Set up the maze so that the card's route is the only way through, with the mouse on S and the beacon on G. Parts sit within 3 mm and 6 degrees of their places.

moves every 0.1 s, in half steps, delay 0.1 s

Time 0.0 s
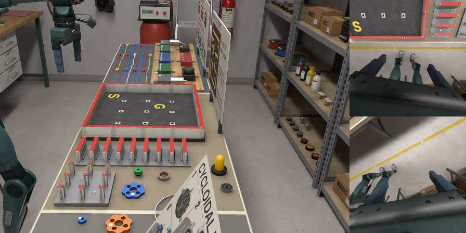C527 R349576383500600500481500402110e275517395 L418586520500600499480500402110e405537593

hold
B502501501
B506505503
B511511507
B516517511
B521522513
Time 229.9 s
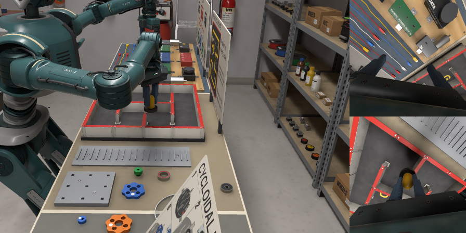C527 R483620525500600500431500427025e468576452 L474601645500600500559500420110e407571667

R507498604500500500500e524492598
R512500602
R517500604
R522500601
R523506590
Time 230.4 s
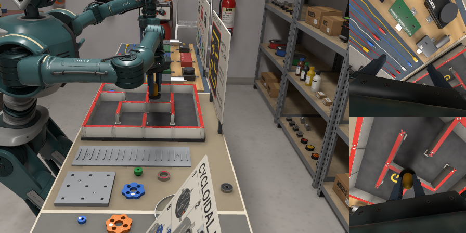C527 R487620553500600499431499427025e472574480 L474601646501600500559500420110e407571667

R519518574
R512538543
R507554519
R504552505
R502542499
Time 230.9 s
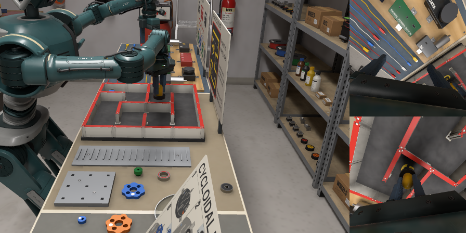C527 R489630565500600500431500427025e470578492 L474601645500600500559500420110e407571667

R501524497
R501512497
R500506500
R500502500
hold
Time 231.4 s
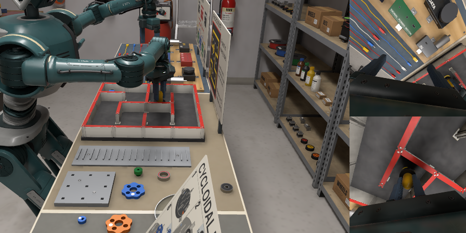C527 R489634564500600500431500427025e470580491 L474601645500600500559500420110e407571667

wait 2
R500504500
R502508499
R502512499
R500510500
R498510501
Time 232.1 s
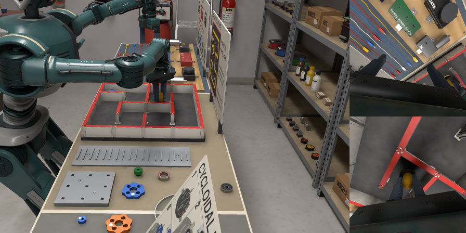C527 R490636564500600500431500427025e470581491 L474601645500600500559500420110e407571667

R500508500
R500504500
R500502500
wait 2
R500502500500500500515
hold
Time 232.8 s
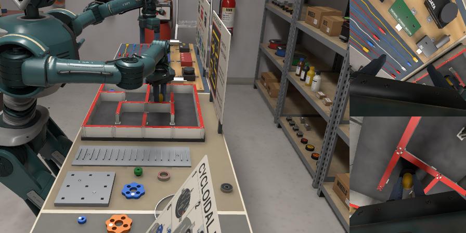C527 R490637564500600500431500427025e470582491 L474601645501600500559500420110e407571667

hold
hold
R500488500
R500466500
R500440500500500500540
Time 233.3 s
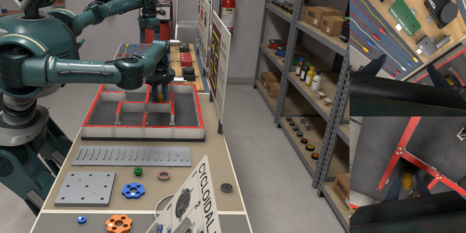C527 R490635564500600500431500427040e470580491 L474601645500600500559500420110e407571667

R500416500500500500540
R494412496500500500540
R486422486500500500540
R469440467500500500540
R448458445500500500540
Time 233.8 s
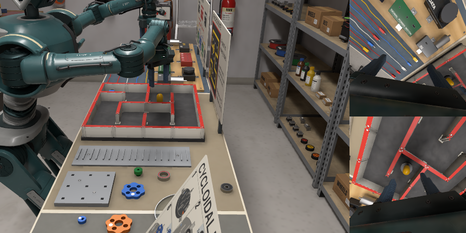C527 R487614562501600500431500427074e471570487 L474601646501600500559499420110e407571667

R433470429500500500532e505476421
R427480425e501476421
R428486426e497484422
R437488434e495496440
R448490447e494498455
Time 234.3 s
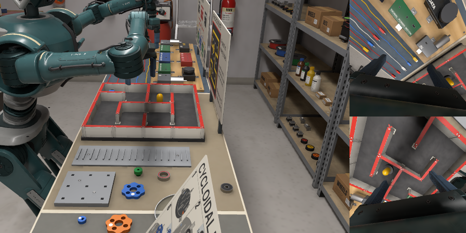C527 R469608543502600501431502427110e471565467 L474601645501600500559499420110e407571667

R465494462499500503500
R480496480
R491500493
hold
hold
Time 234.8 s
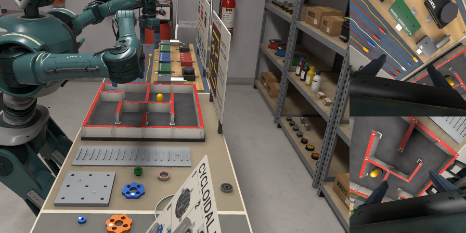C527 R463606536501600500431501427110e470565462 L474601646500600500560500420110e407571667

hold
hold
hold
hold
hold
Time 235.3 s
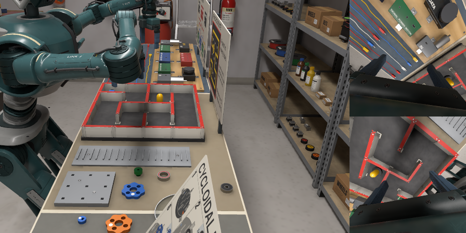C527 R463606536500600500431500427110e470565462 L474601645501600500559500420110e407571667

hold
hold
hold
hold
hold
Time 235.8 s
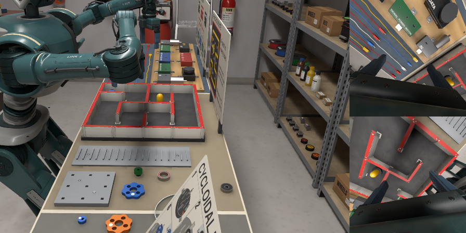C527 R463606536500600500431500427110e470565462 L474601645501600500559500420110e407571667

done
